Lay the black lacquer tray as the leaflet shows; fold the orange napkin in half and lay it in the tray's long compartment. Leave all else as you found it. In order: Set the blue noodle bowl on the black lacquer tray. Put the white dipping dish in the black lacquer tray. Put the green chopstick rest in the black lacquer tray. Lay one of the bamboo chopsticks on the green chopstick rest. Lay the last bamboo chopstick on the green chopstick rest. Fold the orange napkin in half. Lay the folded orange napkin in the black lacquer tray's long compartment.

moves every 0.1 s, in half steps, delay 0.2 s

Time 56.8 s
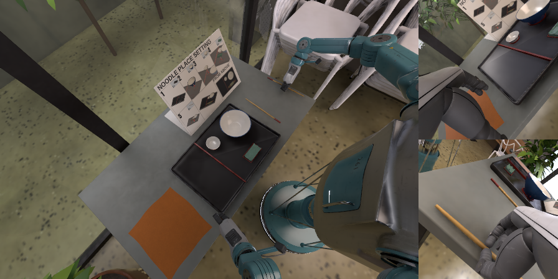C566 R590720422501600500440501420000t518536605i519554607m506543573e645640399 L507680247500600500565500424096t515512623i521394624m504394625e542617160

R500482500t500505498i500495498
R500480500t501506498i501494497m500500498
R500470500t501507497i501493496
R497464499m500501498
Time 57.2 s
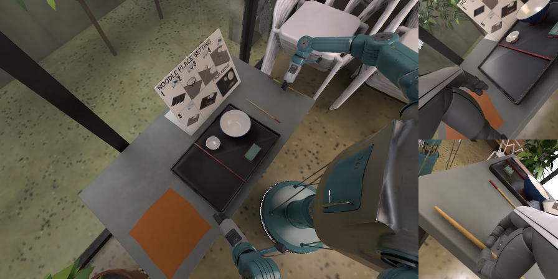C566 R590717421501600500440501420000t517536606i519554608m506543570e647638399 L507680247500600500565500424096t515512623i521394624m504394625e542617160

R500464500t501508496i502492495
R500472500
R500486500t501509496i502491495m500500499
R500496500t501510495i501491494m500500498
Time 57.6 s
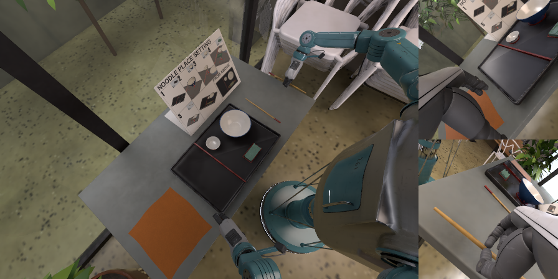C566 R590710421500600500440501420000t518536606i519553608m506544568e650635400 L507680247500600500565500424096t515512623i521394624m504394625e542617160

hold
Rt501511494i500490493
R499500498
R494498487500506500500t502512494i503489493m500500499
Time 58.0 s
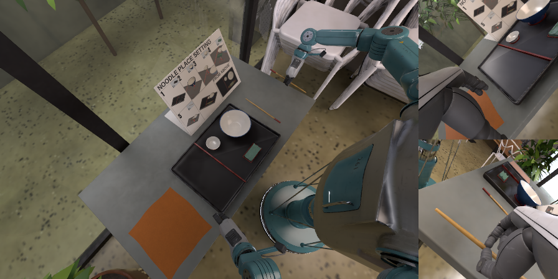C566 R590709421501600500440501420000t517537606i519553608m506544566e650634401 L507680247500600500565500424096t515512623i521394624m504394625e542617160

R486494476500514500500i503488492
R474488457499524498500
R466484441499532498500t502513493i503487491m500500499
R457482423499542498500
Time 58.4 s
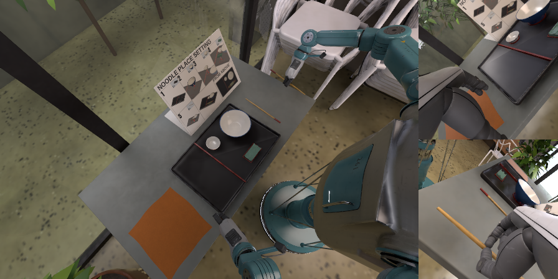C566 R588708419501600500436501423000t518537606i519553608m506544565e652633401 L507680247500600500565500424096t515512623i521394624m504394625e542617160

R451478410498548501500
R450478409498548501500t502514492m500501498
R450478413498546501500
R451478415496544502500
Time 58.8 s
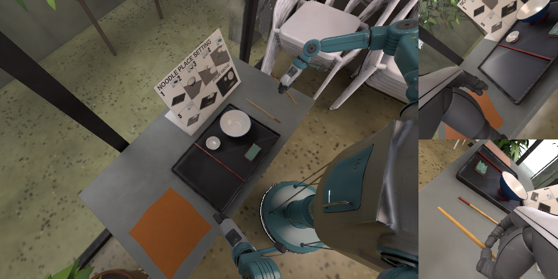C566 R580704403502600500416502446000t518537606i519553608m506544564e659627400 L507680247500600500565500424096t515512623i521394624m504394625e542617160

R452478417496542502500
R449478416497540499500
R446478413497542499500
R441480409498546501500
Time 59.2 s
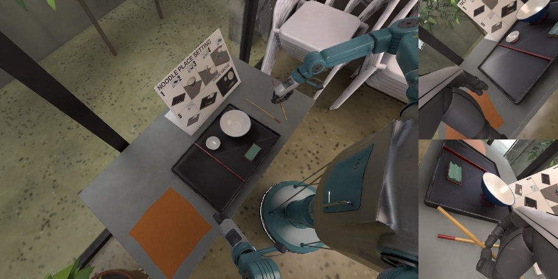C566 R569700384502600498403501475000t518537606i519553608m506545562e659627400 L507680247500600500565500424096t515512623i521394624m504394625e542617160

R439484408498548501500
R436490407499550503500e400582474
R436498407499552503500
R436506407498552501500
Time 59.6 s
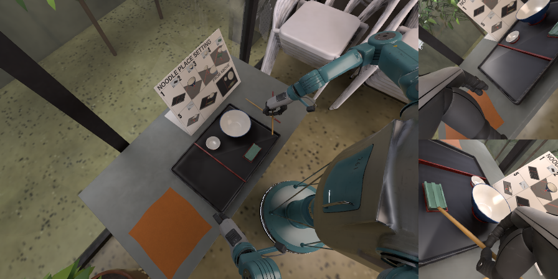C566 R557695364501600496400502507000t518537606i519553608m506545562e646640399 L507680247500600500565500424096t515512623i521394624m504394625e542617160

R437516409498552501500
R441520413500548500500
R451520424500542500500
R460516437500534500500e430530423
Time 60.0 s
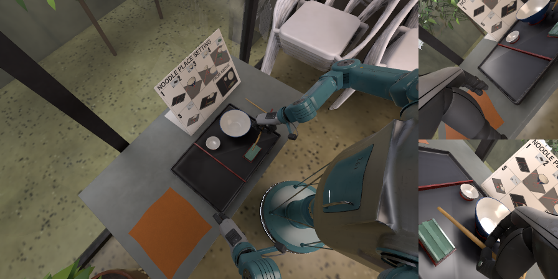C566 R543696344498600494410501544000t518537606i519553608m506545562e620658385 L507680247500600500565500424096t515512623i521394624m504394625e542617160

R472512456501524502500e453516445
R483508475501516502500e472508467
R493504490
Ri503486490
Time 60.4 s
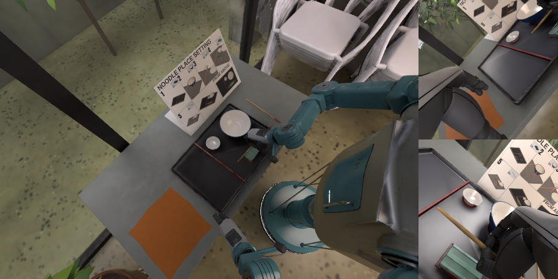C566 R535700330496600495425501566000t518537606i519553608m506545562e605666369 L507680247500600500565500424096t515512623i521394624m504394625e542616160

R500500500
hold
R500506500500498500500
R500518500498494501500
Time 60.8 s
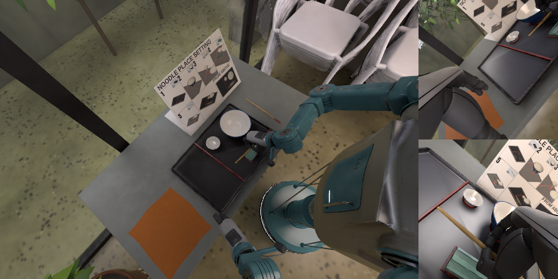C566 R534700329496600495427500568000t518537606i519553608m506545562e603667367 L507680247500600500565500424096t515512623i521394624m504394625e542617160

R500532500497488504500
R499544503496482506500
R499548503496482506500
R501540502497488504500
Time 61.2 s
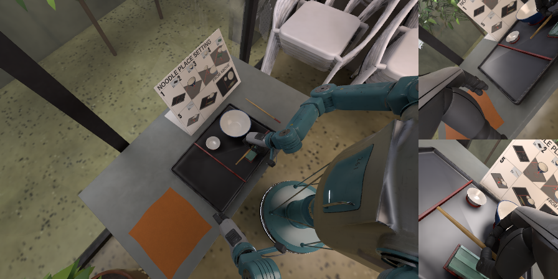C566 R534704329495600494424500565000t518537606i519553608m506545562e606667368 L507680247500600500565500424096t515512623i521394624m504394625e542616160

R500528500498492501500
R500520500
R500516500
hold
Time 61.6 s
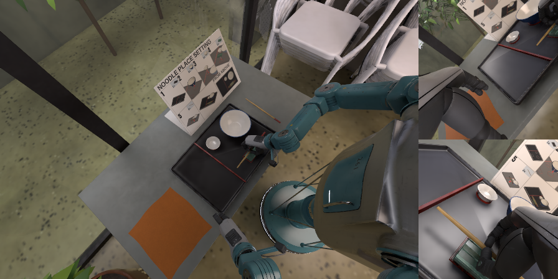C566 R533712329493599492418499557000t518537606i519553608m506545562e611669370 L507680247500600500565500424096t515512623i521394624m504394625e542616160

Rt501508496i502491494
Rt500501499i500498499
Rt500499500i500501500
Rt500499500i500502500
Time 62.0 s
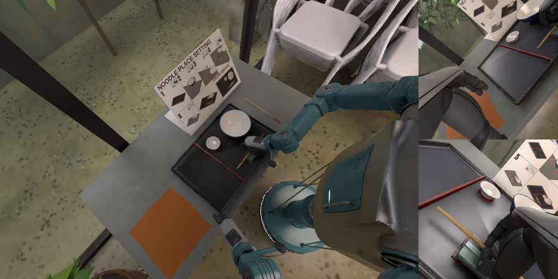C566 R533714329493599491418499557000t518537606i519553608m506545562e611669369 L507680247500600500565500424096t515512623i521394624m504394625e542616160

Rt500498500i500502500
Rt500497501i500503500
Rt500496500i499506500m500499502
Rt500498500m500498507
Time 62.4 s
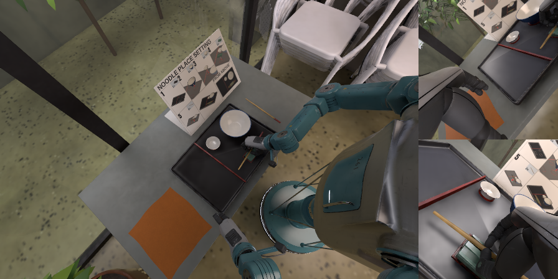C566 R533714329493599491418499557000t518536606i519555608m506545562e611669369 L507680247500600500565500424096t515512623i521394624m504394625e542617160

Rt500500499m500498507
Rt500501500m500499507
Rm500500503
Ri500500499m500500502
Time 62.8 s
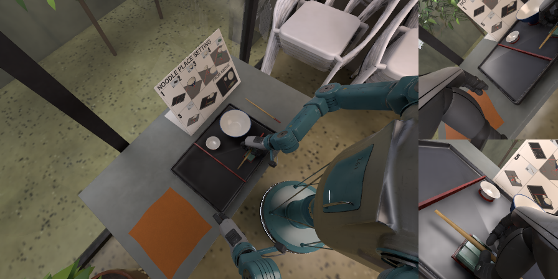C566 R533714329493599491418499557004t518533606i518561608m506543568e611669369 L507680247500600500565500424096t515512623i521394624m504394625e542617160

Rm500500502
hold
Rm500500502
R500496500m500501502
R500484500
R503468501500498500500t500497500i500502500e492488511
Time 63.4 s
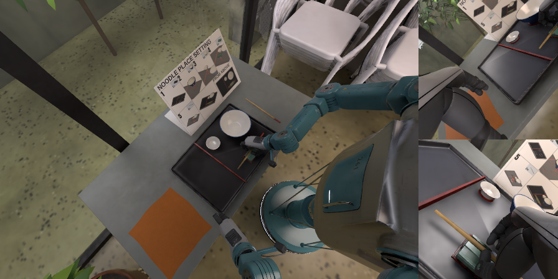C566 R533714329493599491418499557003t518533606i518561608m506543573e611669369 L507680247500600500565500424096t515512623i521394624m504394625e542617160

R508452503500492500500e495480521
R518446505502482499500e505476533
R536458509504466498500e527470549
R548472516504454498500
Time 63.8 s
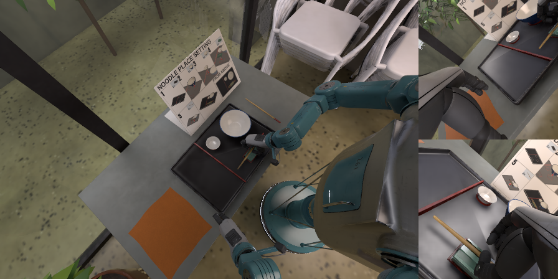C566 R534708329493599491416499554006t518532606i518562608m506544574e610667372 L507680247500600500565500424096t515512623i521394624m504394625e542616160

R550484524504448498500
R546490535503446496500
R541492551503446496500
R535492570504448498500
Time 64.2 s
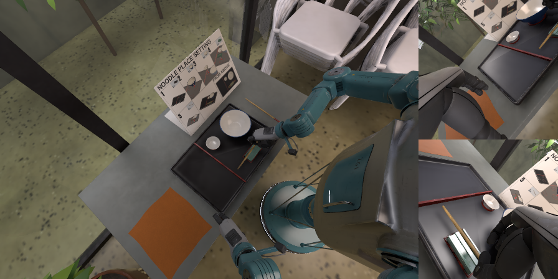C566 R543701333497600493403499526007t518531606i518563608m506544574e619659384 L507680247500600500565500424096t515512623i521394624m504394625e542616160

R527496590502448499500
R519500602502448499500
R511502608503450501500
R507506608503452501500e521442521
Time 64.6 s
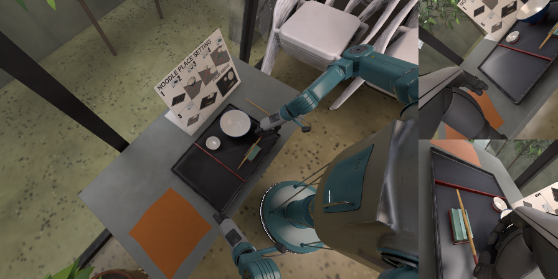C566 R551699347501600495401500486007t518531606i518563608m506544574e633645396 L507680247500600500565500424096t515512623i521394624m504394625e542616160

R503514606503452501500e504462512
R501516600504454503500
R501518587504456503500
R500516572503462501500
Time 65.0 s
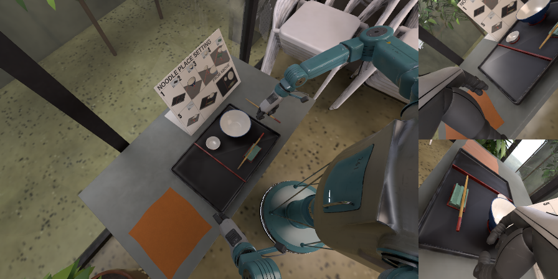C566 R553701370501600498412500452007t518531606i518563608m506544574e639633401 L507680247500600500565500424096t515512623i521394624m504394625e542616160

R499512552501472502500
R499508534501480502500
R500504518
hold
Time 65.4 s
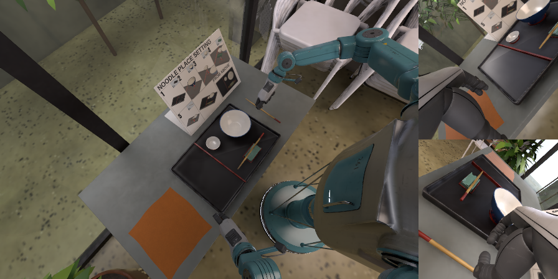C566 R552704386500600499428499430007t518531606i518563608m506544574e635635400 L507680247500600500565500424096t515512623i521394624m504394625e542616160

hold
hold
R501512502
R501526502
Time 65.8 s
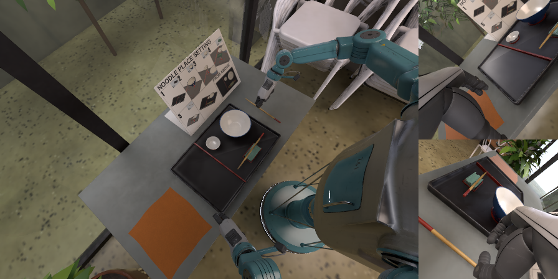C566 R552705389500600500432500427007t518531606i518563608m506544574e634636400 L507680247500600500565500424096t515512623i521394624m504394625e542616160

R500540500
R502546499
R502544499
R500538500
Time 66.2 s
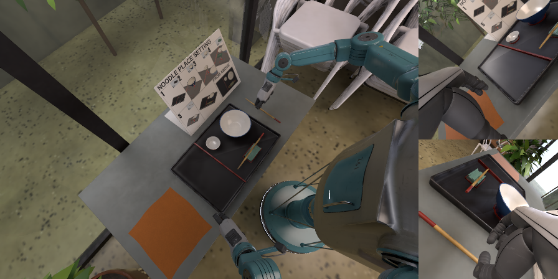C566 R552710389500600500431500427007t518531606i518563608m506544574e633638399 L507680247500600500565500424096t515512623i521394624m504394625e542616160

R500532500
R500526500502500499500
R499514498
R500504500
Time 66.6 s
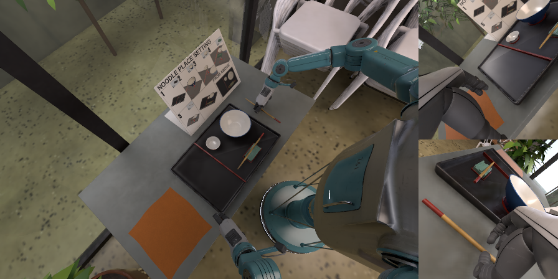C566 R553718389500600500431500427007t518531606i518563608m506544574e631642397 L507680247500600500565500424096t515512623i521394624m504394625e542616160

hold
Rt500503500i500498500
Rt500505500i500496500
Ri500496500
Ri500496500
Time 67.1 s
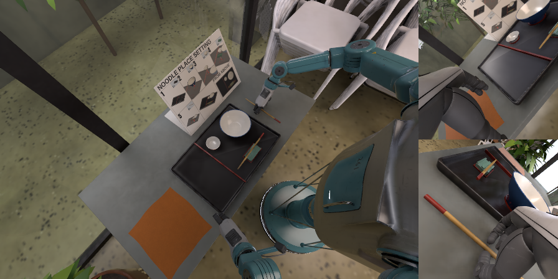C566 R552720389500600500431500427006t518532606i518562607m506544574e630643397 L507680247500600500565500424096t515512623i521394624m504394625e542616160

Ri501495500
Rt500501500
Rt500502500i501495500
Ri500495500
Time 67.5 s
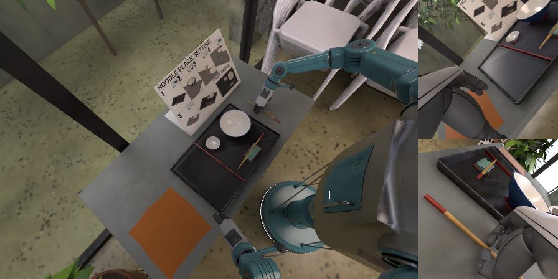C566 R552720389500600500431500427000t518536606i519557608m506544574e630643397 L507680247500600500565500424096t515512623i521394624m504394625e542616160

R500502500t500500499i500499499
Rt501506496i501495496m500500498
Rt501511493i502490493m500500497
Rt502513493i503489493m500500497
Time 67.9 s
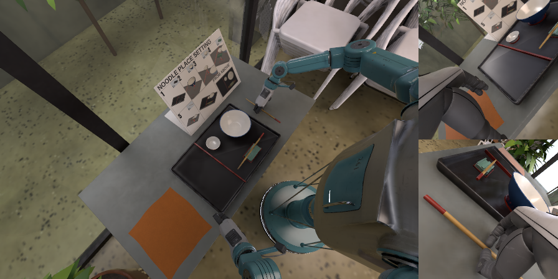C566 R552720389500600500431500427000t517536606i519555607m507544574e630643397 L507680247500600500565500424096t515512623i521394624m504394625e542616160

R500500500i501487493m500500497
R500494500t502512494m500500497
R498488501i503487492m500500497
R498482501m500500497e502486508
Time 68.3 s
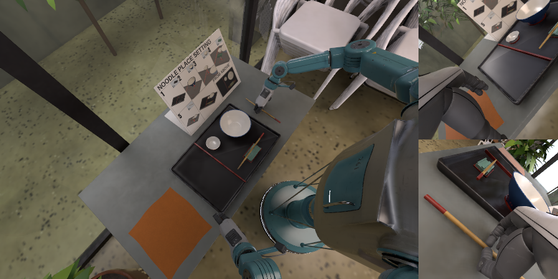C566 R553720389500600500431501427000t518538605i519554608m507544570e630643397 L507680247500600500565500424096t515512623i521394624m504394625e542616160

R500478500
R500470500m500500497
R500464500
R499466498m500500497
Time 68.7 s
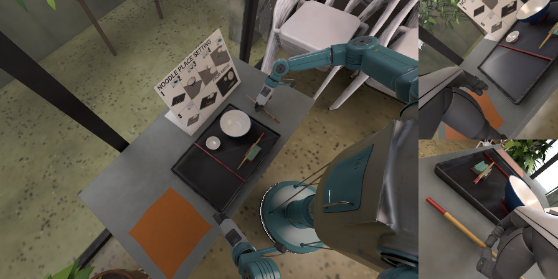C566 R552716389500600501431501427000t518538605i519554608m507544567e631641398 L507680247500600500565500424096t515512623i521394624m504394625e542617160

R500472500
R501484502
Rm500501499
hold
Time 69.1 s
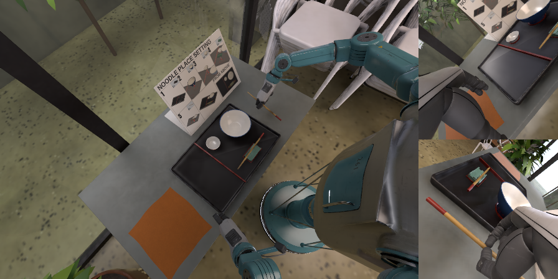C566 R552709389500600501431501427000t518538605i519554608m507544564e633638400 L507680247500600500565500424096t515512623i521394624m504394625e542617160

hold
R496490487499490498500
R491480473501480497500
R485466456503466496500
R481454440504454494500
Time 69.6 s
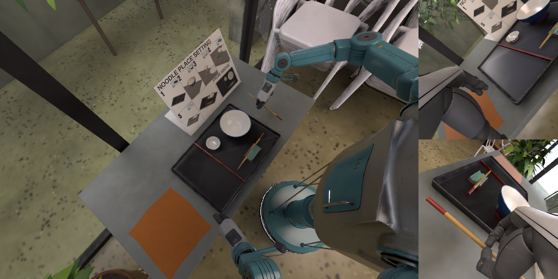C566 R552707387501600500435501424000t518538605i519554608m507545563e632637400 L507680247500600500565500424096t515512623i521394624m504394625e542617160

R478450428504446494500e436484492
R478454424504442494500
R479462426505440493500
R481470425506440495500
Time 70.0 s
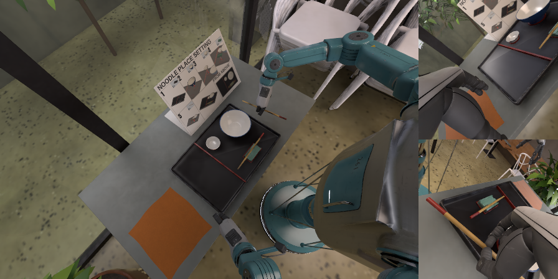C566 R548698374504600504465505406000t518538605i519554608m507545563e622635398 L507680247500600500565500424096t515512623i521394624m504394625e542617160

R482478424507440496500
R482488424507442496500
R482498424507442496500e424494455
R483506421507440496500
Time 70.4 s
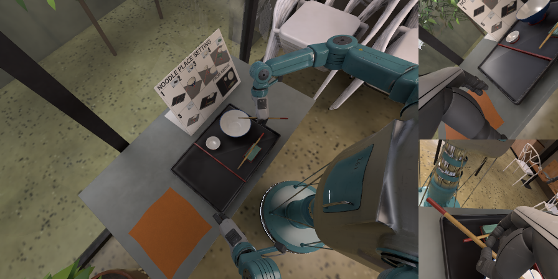C566 R544692358503599511510511401000t518538605i519554608m507545563e606634393 L507680247500600500565500424096t515512623i521394624m504394625e542616160

R484514419508440498500
R483524417509442500500
R484530419508444503500
R484530423506448504500
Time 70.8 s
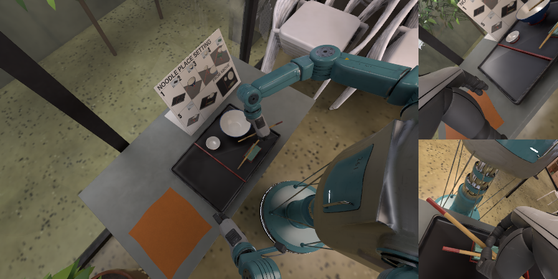C566 R541694341499598518552516416000t518538605i519554608m507545563e590634381 L507680247500600500565500424096t515512623i521394624m504394625e542616160

R489524441505460502500t501512494i503487490
R492516462503474501500
R496510479501488502500
hold
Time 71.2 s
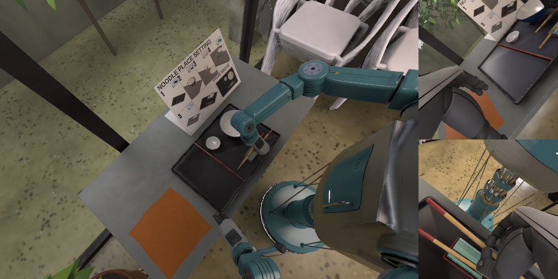C566 R537700326491598520577520440000t518538605i519554608m507545563e579636366 L507680247500600500565500424096t515512623i521394624m504394625e542616160

R500500500
R500500500500500500500
R500502500
R501512502
R501524502e500504496
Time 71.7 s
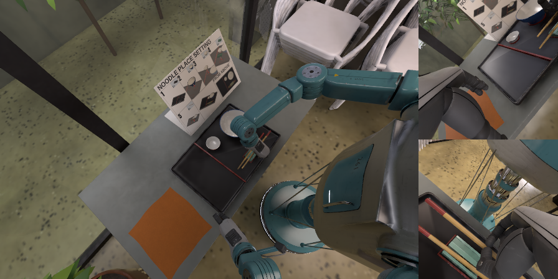C566 R537700325490597520579520442000t518538605i519554608m507545563e578637364 L507680247500600500565500424096t515512623i521394624m504394625e542616160

R499540503e497510490
R499546503502502499500
R501542502
R500528500
